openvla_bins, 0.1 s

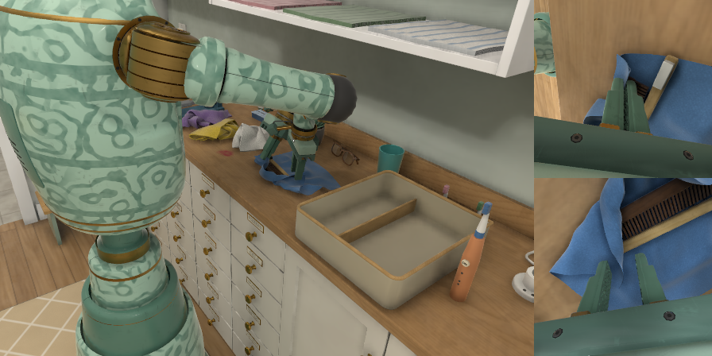R 85 -17 1186, -10 80 59, -22 -59 77, 29. L -5 -67 1267, -47 86 20, 74 26 62, 2. Base. Camera 600, 3 -87 -49

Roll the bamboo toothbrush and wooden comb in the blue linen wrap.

128 128 128 128 128 128 53 128 128 128 128 128 128 7 128 128 128
